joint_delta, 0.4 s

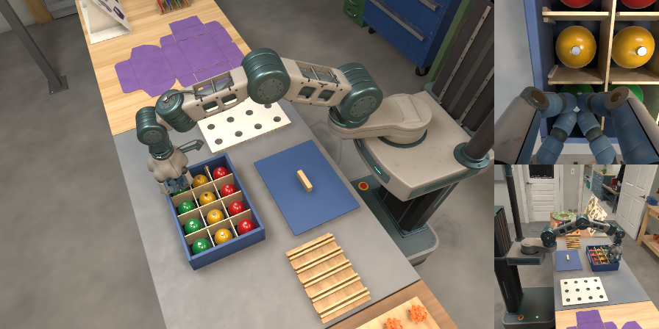R joints 15 -10 56 56 0 68 -55, 735 -88 74, 0 0 -100, 65 76 0, 7, tips 0 -13 157, 13 0 157, 0 13 157, -13 0 156. Torso joints 580. Base. Camera 662 509 931, -14 -56 -82, -94 33 -7

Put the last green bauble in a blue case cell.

R501499500505499493500501t500499500i501500500m500501500r499500500 B500500500
